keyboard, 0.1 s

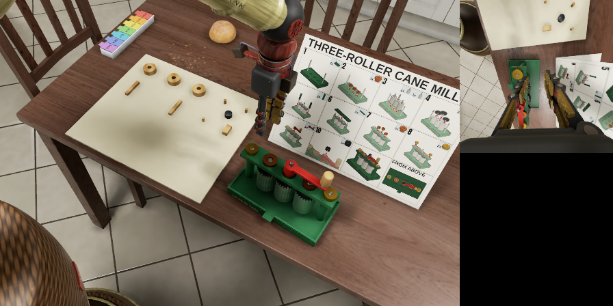R 94 709 588, 0 100 -1, 55 1 84, 38. Camera 898, 1 82 57, 100 -1 0

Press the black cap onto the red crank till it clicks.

> a10 f10 w18
